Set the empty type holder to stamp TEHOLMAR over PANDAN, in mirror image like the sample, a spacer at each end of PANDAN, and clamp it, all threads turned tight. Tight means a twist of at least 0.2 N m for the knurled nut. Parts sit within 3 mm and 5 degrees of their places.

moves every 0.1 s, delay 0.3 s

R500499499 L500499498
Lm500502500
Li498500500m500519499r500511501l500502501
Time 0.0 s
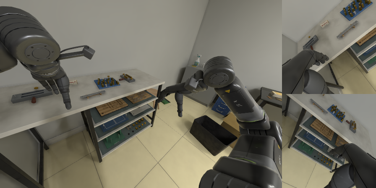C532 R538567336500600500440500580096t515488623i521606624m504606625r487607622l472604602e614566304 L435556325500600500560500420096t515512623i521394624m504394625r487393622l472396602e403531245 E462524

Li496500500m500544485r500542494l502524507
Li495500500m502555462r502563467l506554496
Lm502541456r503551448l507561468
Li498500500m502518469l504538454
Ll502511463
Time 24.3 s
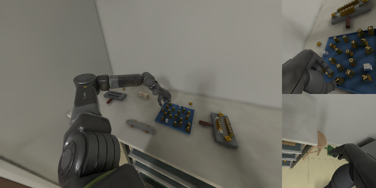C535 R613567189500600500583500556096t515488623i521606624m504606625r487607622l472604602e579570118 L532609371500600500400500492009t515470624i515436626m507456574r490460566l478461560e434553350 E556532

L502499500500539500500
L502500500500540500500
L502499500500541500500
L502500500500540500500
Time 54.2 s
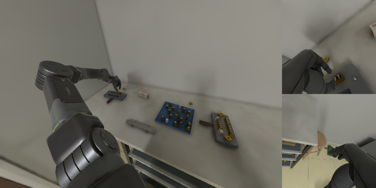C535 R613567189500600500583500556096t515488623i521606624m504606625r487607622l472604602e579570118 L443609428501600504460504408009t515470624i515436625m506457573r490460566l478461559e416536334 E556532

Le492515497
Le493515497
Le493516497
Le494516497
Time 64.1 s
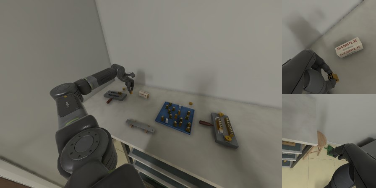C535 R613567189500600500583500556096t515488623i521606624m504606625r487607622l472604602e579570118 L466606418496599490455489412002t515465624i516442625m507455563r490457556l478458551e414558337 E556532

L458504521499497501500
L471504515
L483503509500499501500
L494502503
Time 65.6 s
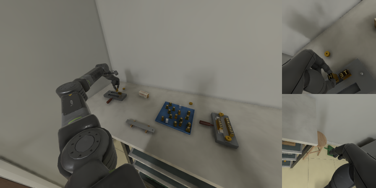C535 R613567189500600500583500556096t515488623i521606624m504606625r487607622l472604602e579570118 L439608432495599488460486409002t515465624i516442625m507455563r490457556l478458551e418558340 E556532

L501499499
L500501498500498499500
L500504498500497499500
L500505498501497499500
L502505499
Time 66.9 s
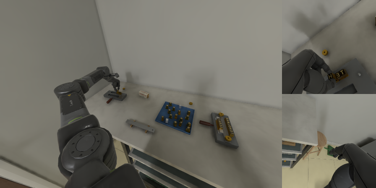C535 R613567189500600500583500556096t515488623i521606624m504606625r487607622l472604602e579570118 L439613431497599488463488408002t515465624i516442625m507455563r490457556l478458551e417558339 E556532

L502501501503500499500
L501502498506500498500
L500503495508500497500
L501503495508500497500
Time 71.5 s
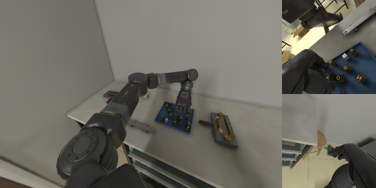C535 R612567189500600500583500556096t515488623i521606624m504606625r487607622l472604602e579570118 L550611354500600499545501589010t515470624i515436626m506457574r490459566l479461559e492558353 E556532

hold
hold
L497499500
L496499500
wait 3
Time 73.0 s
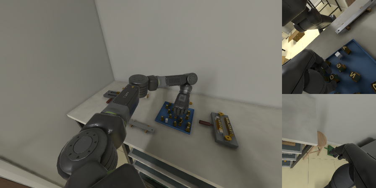C535 R612567189500600500583500556096t515488623i521606624m504606625r487607622l472604602e579570118 L548617355500600500553500585010t515470624i515436626m506457574r490459566l479461559e493561353 E556532

hold
Lt500498500i500504500
Lt500496500i501506500
L499500500i501506500
Lt500496500i501506500
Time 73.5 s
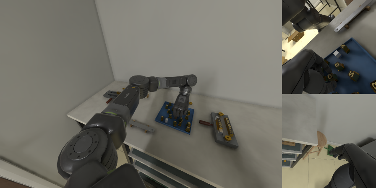C535 R612567189500600500583500556096t515488623i521606624m504606625r487607622l472604602e579570118 L548618355500600500553500585009t515470624i515436626m506457574r490459566l479461559e493562353 E556532

Lt500496500i500501499
Lt501496499i501506498m500500499
Lt501491497i502511496m500500497r500500497l500500498
Lt502487495i503516494l501500497
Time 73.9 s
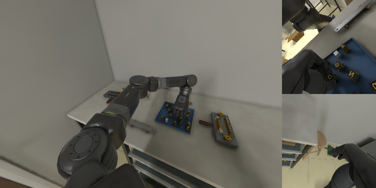C535 R612567189500600500583500556096t515488623i521606624m504606625r487607622l472604602e579570118 L548618355500600500553500585004t515467624i516441626m506457574r490459566l479461559e493562353 E556532

L499498500m500500497r500500497
L499494500t502486496i502514495m500500497r500500497l501499497
L499488500m500500497
L499479500m500500497r500500497l500500498e499488500
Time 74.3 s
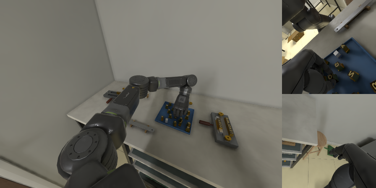C535 R612567189500600500583500556096t515488623i521606624m504606625r487607622l472604602e579570118 L548618355500600500553500585002t515466624i517443625m506456571r490459563l479461557e493562353 E556532

L498472501500498500500m500500497r500499497l500500498e497480500
L492471505500493500500e489479502
L483476511501487500500m500500497r500499497l500499498e477485505
L470485519501477500500e461494509
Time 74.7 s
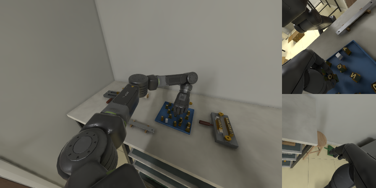C535 R613567189500600500583500556096t515488623i521606624m504606625r487607622l472604602e579570118 L548610356500600500552500586002t515466624i517442626m506456567r490459559l479460554e492558353 E556532

L460494526501468500500m500500497r500499498l500499498e447499509
L452499532501461499500e436503507
L449499534502458499500e433501502
L448499534502457500500m500499499r500499499l500499500
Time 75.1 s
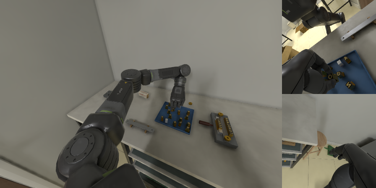C535 R613567189500600500583500556096t515488623i521606624m504606625r487607622l472604602e578570118 L538605362500600502526498596002t515466624i517442626m506456564r490458557l478459552e478554356 E556532

L448498534502457500500
L448499534502457500500
L449499534502458501500
L450499534501458501500
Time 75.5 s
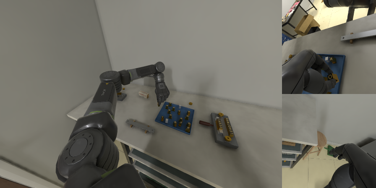C535 R613567189500600500583500556096t515488623i521606624m504606625r487607622l472604602e579570118 L518606376499600504469496595002t515466624i517442626m506455563r490457556l478458551e453556356 E556532

L450499534501457502500
L449499534501457502500
L449499534502457502500
L450499534501458502500
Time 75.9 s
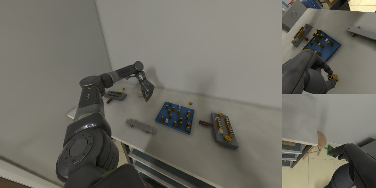C535 R613567189500600500583500556096t515488623i521606624m504606625r487607622l472604602e579570118 L498606390495600503422494562002t515466624i517442626m506455563r490457556l478458551e433558349 E556532

L450499535501457502500
L450498535501457502500
L451498534501458502500e482504487
L450499535500457502500e487504491
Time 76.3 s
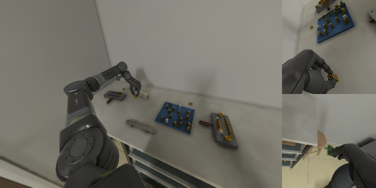C535 R613567189500600500583500556096t515488623i521606624m504606625r487607622l472604602e579570118 L478606404491600500401491507002t515466624i517442626m506455563r490457556l478458551e421560342 E556532

L450499535499457502500e493504494
L449499536499457502500
L451500534499458502500t503487495
L456502531499462502500
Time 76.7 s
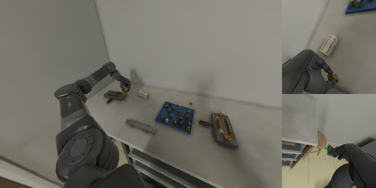C535 R613567189500600500583500556096t515488623i521606624m504606625r487607622l472604602e579570118 L457605417491599494414489451002t515466624i517442626m506455563r490457556l478458551e416561338 E556532

L464504527500468502500
L475504519500477502500
L486503511500486502500
L496501505
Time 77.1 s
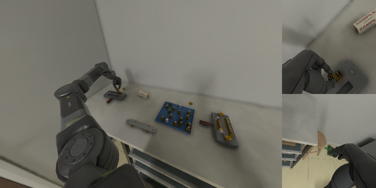C535 R613567189500600500583500556096t515488623i521606624m504606625r487607622l472604602e579570118 L439606429494599488450487415002t516466624i517442626m506455563r490457556l478458551e418560340 E556532

hold
hold
L502499499500500500500
hold
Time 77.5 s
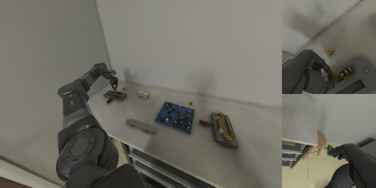C535 R613567189500600500583500556096t515488623i521606624m504606625r487607622l472604602e579570117 L435607433494599487461486409002t516466624i517442626m506455563r490457556l478458551e419560341 E556532

hold
L502499500501500500500
L503500499503500498500
L503502499504499498500
L502504499
L502504499
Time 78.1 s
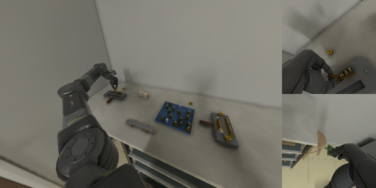C535 R613567189500600500583500556096t515488623i521606624m504606625r487607622l472604602e579570117 L436608432496599490461489409002t516466624i517442626m506455563r490457556l478458551e418560340 E556532

L502505499
L502505500
L502505500
L502505500
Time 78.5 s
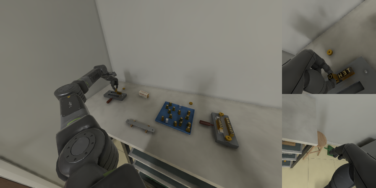C535 R613567189500600500583500556096t515488623i521606624m504606625r487607622l472604602e579570117 L436610432497600491462491408002t516466624i517442626m506455563r490457556l478458551e416560339 E556532

L502505499
L502504499
L502504499
L502503501
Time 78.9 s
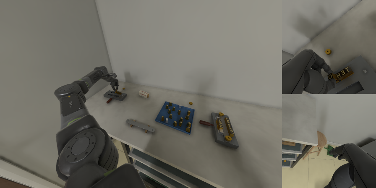C535 R613567189500600500583500556096t515488623i521606624m504606625r487607622l472604602e579570117 L436612432497600491462491408002t516466624i517442626m506455563r490457556l478458551e416560339 E556532

L502501503
L502500502502500499500
L501501499504500498500
L500503496506500497500
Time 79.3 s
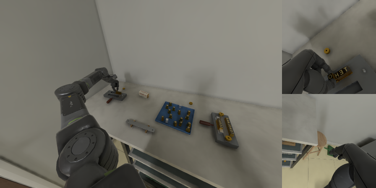C535 R613567189500600500583500556096t515488623i521606624m504606625r487607622l472604602e579570118 L436614433497600491462491408002t516466624i517442626m506455563r490457556l478458551e417560339 E556532

L501504495508500497500
L501503495507500497500
L502502496506500498500
L502501498
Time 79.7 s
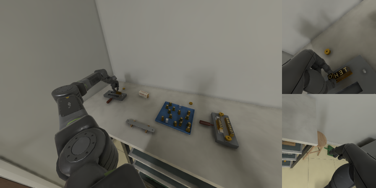C535 R613567189500600500583500556096t515488623i521606624m504606625r487607622l472604602e579570118 L436615432500600499461499408002t516466624i517442625m506455563r490457556l478458551e413561335 E556532

hold
hold
L502500499t502488497i501513496
Lt501495499i500506498
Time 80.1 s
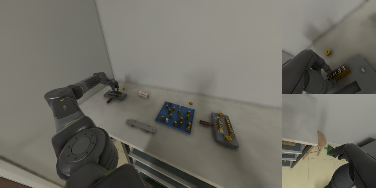C535 R613567189500600500583500556096t515488623i521606624m504606625r487607622l472604602e580570118 L436616432502600504461505408002t516466623i517442626m506455563r490457556l478458551e410561333 E556532

L502500499t500501500i501500500
Li501499500
Lt501502500i501499500
Lt501502500i500499500
Lt500503500i499498500
Lt500501500i500498499
L501499500i500498499m500500501r500501501l500500501
Li499497499m500501505r500503503l501502503
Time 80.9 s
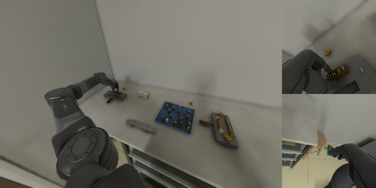C535 R613567189500600500583500556096t515488623i521606624m504606625r487607622l472604602e579570118 L437616431502600504461504408006t516468624i517439626m506455563r490457556l478458551e410561333 E556532

Lt500501500i499498500m500501504r500502506l501503504
Lm500501507r500500505l500501504
L502498500m500500505r500500503l500500502
L502495500r500500502l500500502
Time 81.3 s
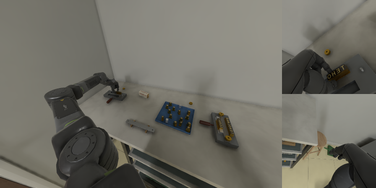C535 R613567189500600500583500556096t515488623i521606624m504606625r487607622l472604602e579570118 L436616431502600504461504408008t516469624i516436625m506456566r490459558l478459553e410561333 E556532

L502491500i499500500m500500502r500500502e499504499
L502485499m500500502r500500502l500500502
L504480498t499500501m500500502r500500502
L511481491500501500500m500500502r500500502l501500502
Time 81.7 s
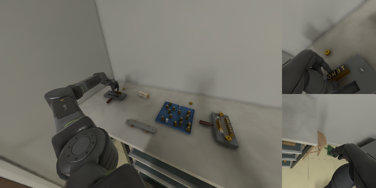C535 R613567189500600500583500556096t515488623i521606624m504606625r487607622l472604602e579570118 L437616432502600504461504408009t516470624i516436625m506456571r490459563l478460556e410561333 E556532

L521488484500502500500
L533494475500503500500r500501501
L543497468499504500500l500501501
L549499463499504500500
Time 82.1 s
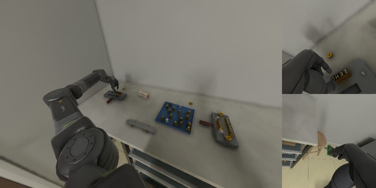C535 R613567189500600500583500556096t515488623i521606624m504606625r487607622l472604602e579570118 L439609429502600504461504408010t515470625i515435625m507457573r490459565l479460559e408561330 E556532

L551499462499505500500e494499493
L552499461499505500500e496500495
L551499461499505500500e500500500
L552500460499504501500e502498502
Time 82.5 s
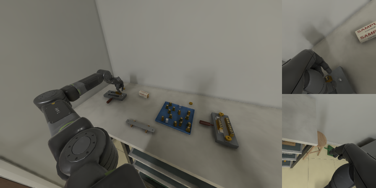C535 R613567189500600500583500556096t515488623i521606624m504606625r487607622l472604602e579570118 L455609417502600503456504410009t515470625i515435625m507457574r490460566l479461560e404560326 E556532

L552500461499504500500e506499507
L552500461499504500500e508500510
L552498461499505500500e512499514
L551500461499505501500e516499518
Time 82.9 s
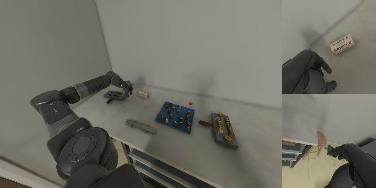C535 R613567189500600500583500556096t515488623i521606624m504606625r487607622l472604602e579570118 L475608401502600503451503413009t515470625i515435625m507457574r490460566l479461560e404559327 E556532

L551501461499505501500
L552499462500504500500
L551500461499504500500
L551500461499505500500
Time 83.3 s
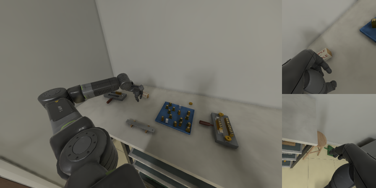C535 R613567189500600500583500556096t515488623i521606624m504606625r487607622l472604602e579570118 L495609386501600502445502416009t515470625i515435625m507457574r490460566l479461560e410560333 E556532

L551499462499505500500
L551500462499504500500
L551500461499504500500
L551500461500504501500
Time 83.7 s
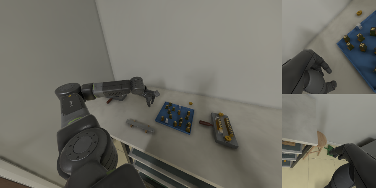C535 R613567189500600500583500556096t515488623i521606624m504606625r487607622l472604602e579570118 L515609370501600501440502420009t515470625i515435625m507457574r490460566l479461560e422559344 E556532

L550500462500505501500e559498522
L546503465500504500500e557498517
L540506469499504500500e552499511
L530508476
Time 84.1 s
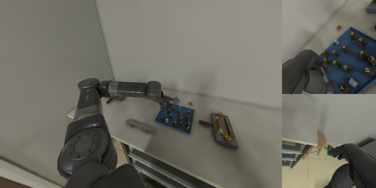C535 R613567189500600500583500556096t515488623i521606624m504606625r487607622l472604602e579570118 L534609354500600501436501423009t515470625i515435625m507457574r490460566l479461560e444560354 E556532

L519505486500502500500
L508503494
L502501498
hold
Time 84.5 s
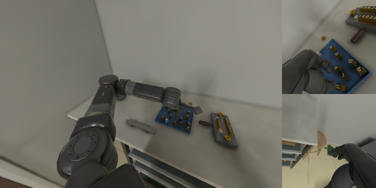C535 R613567189500600500583500556096t515488623i521606624m504606625r487607622l472604602e579570118 L549611343500600500433500426009t515470625i515435625m507457574r490460566l479461560e460560357 E556532

hold
L500505499
L501510498
L501514498499500500500
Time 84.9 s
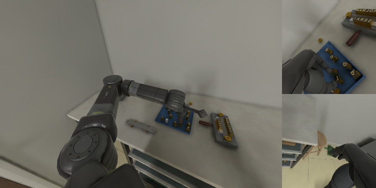C535 R613567189500600500583500556096t515488623i521606624m504606625r487607622l472604602e579570118 L550612342500600500432500427009t515470625i515435625m507457574r490460566l479461560e461560357 E556532

L501514499
L500512499
L500508500
hold
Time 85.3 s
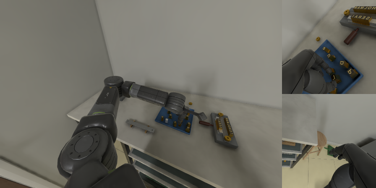C535 R613568189500600500583500556096t515488623i521606624m504606625r487607622l472604602e579570118 L550617341500600500432500426009t515470625i515436625m507457574r490460566l479461560e462562357 E556532

hold
L500500500
hold
hold
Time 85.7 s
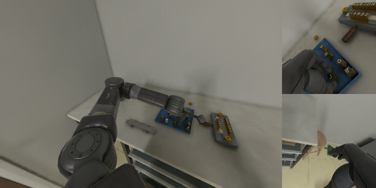C535 R613568189500600500583500556096t515488623i521606624m504606625r487607622l472604602e579570118 L551619341500600500432500427009t515470625i515436625m507457574r490460566l479461560e462563357 E556532

hold
hold
L500500501i500501500
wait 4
Lt500494500i500504501
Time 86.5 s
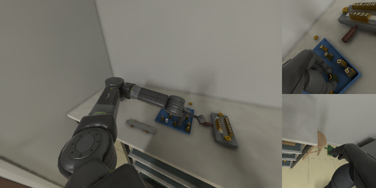C535 R613568189500600500583500556096t515488623i521606624m504606625r487607622l472604602e579570118 L551619341500600500432500427009t515470625i515437625m507457574r490460566l479461560e462563357 E556532

hold
Lt501494500i501506500
Lt500499499i501508499
Lt500494498i501508498l500500499
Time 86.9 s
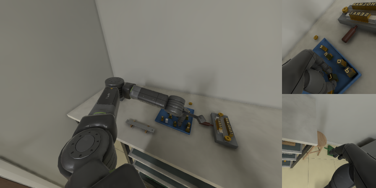C535 R613567189500600500583500556096t515488623i521606624m504606625r487607622l472604602e579570118 L551619341500600500432500427004t515467625i515439626m507457574r490460566l479461560e462563357 E556532

Lt501488496i502512496m500500497r500500498l501499498
Lt502482494i503514494r500500497l501500497
Lm500500497l501499497
L500497500i502515495m500500497r500500497
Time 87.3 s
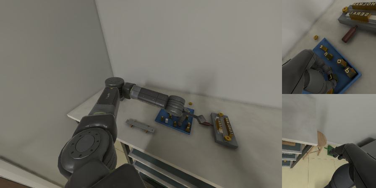C535 R613567189500600500583500556096t515488623i521606624m504606625r487607622l472604602e579570118 L551619341500600500432500426002t515467625i516442626m507457572r490460565l479461558e462563357 E556532

L500492500t502484495i502515494m500500497r500500497l500500498
L500484500i502516494m500500497r500500497l500500498
L500475501
L496471504m500500497r500500497l500499498
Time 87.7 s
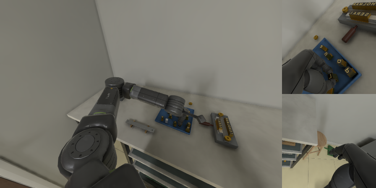C535 R613567189500600500583500556096t515488623i521606624m504606625r487607622l472604602e579570118 L551618341500600499432500426001t515465624i516442626m507457569r491460562l479460556e462563357 E556532

L489473509500499500500
L478481517499498500500
L467490526499497501500m500499498r499499498l500499498
L458497533499497501500
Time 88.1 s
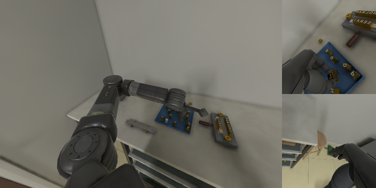C535 R613568189500600500583500556096t515488623i521606624m504606625r487607622l472604602e579570118 L549608342500600500432500426001t515465624i516442626m507456566r491460558l479460553e459560357 E556532

L453500537499496501500
L451500538499496501500t503484495m500499498r500498499
L450500539499496501500
L450499539498496501500
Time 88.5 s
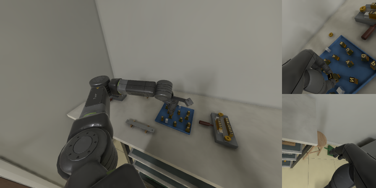C535 R613567189500600500583500556096t515488623i521606624m504606625r487607622l472604602e579570118 L534606354499600498436498423002t515465624i516442626m507455564r490459557l478459551e441559353 E556532

L451499540498496501500
L452499539499496502500e466502477
L451500539499496502500e470505478
L452500539499496501500e475505479
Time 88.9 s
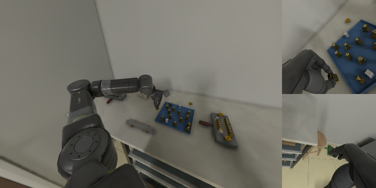C535 R613567189500600500583500556096t515488623i521606624m504606625r487607622l472604602e579570118 L515606369498600496440496420002t515465624i516442626m507455562r490458556l478459551e422559343 E556532

L452499539499496501500e479501481
L451500539499496501500e483502484
L451500539499496501500
L452500539499495501500
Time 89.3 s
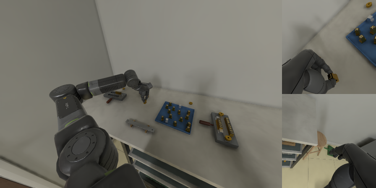C535 R613567189500600500583500556096t515488623i521606624m504606625r487607622l472604602e579570118 L495605385497600494444493417002t515465624i516442626m507455562r490458556l478459551e412560335 E556532

L452500539499495502500
L451499540499496502500
L452499539499496501500
L452499539499496501500e503503503
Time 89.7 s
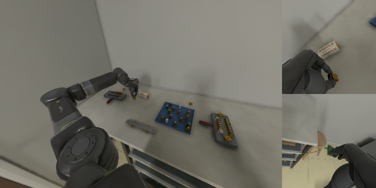C535 R613567189500600500583500556096t515488623i521606624m504606625r487607622l472604602e579570118 L476606400496600492450491414002t515465624i516442626m507455562r490458556l478459551e408560331 E556532

L452499538499496501500
L453500538499496501500
L452500539499496502500
L455501537499496502500
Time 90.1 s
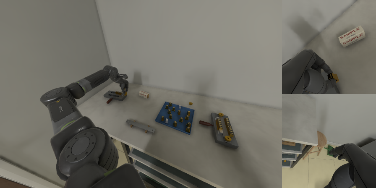C535 R613567189500600500583500556096t515488623i521606624m504606625r487607622l472604602e579570118 L457606416496599490454489412002t515465624i516442626m507455562r490458556l478459551e409561332 E556532

L460503533499497501500
L470505525500497501500
L481504516
L491502508
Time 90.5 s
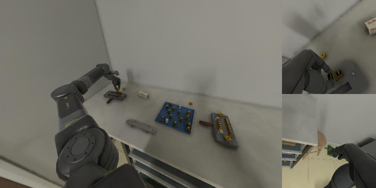C535 R613567189500600500583500556096t515488623i521606624m504606625r487607622l472604602e580570118 L438607430495599487459486410002t515465624i516442626m507455562r490458556l478459551e417560339 E556532

hold
L500499500
hold
hold
